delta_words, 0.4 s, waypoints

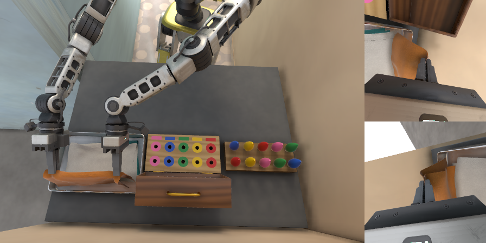R -396 646 89, -2 47 -88, 1 88 47, 2. L -192 644 84, -2 47 -88, -1 -88 -47, 2. Base. Camera 1561, 2 93 37, 100 -2 0

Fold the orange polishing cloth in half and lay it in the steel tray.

R down 15 away 29 tipaway 10 open 1 L right 1 down 15 away 29 tipaway 10 B500500499
